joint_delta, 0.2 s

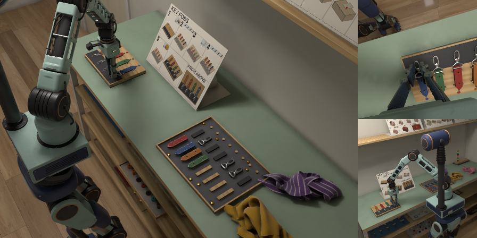R joints -38 42 5 99 -5 39 46, 408 343 894, 0 0 -100, 0 100 0, 17. Torso joints 405. Base. Camera -196 -1124 2211, 38 58 -72, 83 -55 0

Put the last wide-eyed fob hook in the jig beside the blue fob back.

R499501500501500499501515
